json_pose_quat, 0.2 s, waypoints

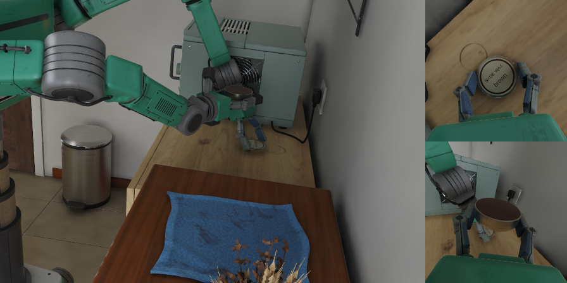R 575 280 188, 39 92 -1, 92 -39 1, 71. L 621 392 19, 54 -21 -82, -36 -93 0, 76. Camera 779 -889 592, -20 89 -41, 96 26 10
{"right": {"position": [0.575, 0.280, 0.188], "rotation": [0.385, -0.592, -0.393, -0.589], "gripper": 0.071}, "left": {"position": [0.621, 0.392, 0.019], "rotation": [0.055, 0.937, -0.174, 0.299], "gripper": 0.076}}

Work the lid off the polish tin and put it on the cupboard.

{"right": {"position": [0.574, 0.280, 0.188], "rotation": [0.386, -0.591, -0.393, -0.590], "gripper": 0.055}, "left": {"position": [0.621, 0.392, 0.015], "rotation": [0.055, 0.936, -0.174, 0.300], "gripper": 0.055}}
